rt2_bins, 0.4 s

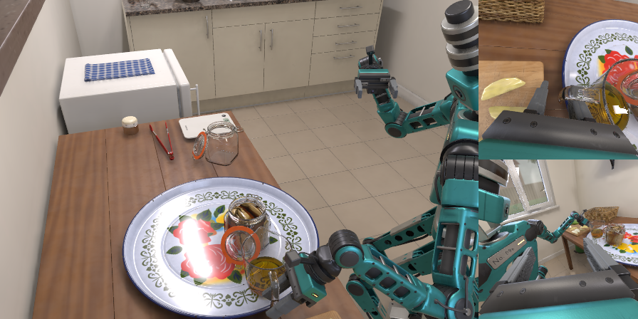R 321 -61 303, -35 93 -7, 94 35 -5, 94. L 359 634 73, 58 41 -71, 58 -82 0, 39. Camera 153 1156 821, 40 -73 -55, -88 -47 -1

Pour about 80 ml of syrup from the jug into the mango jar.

0 128 128 128 128 128 128 0 131 129 125 128 128 128 254
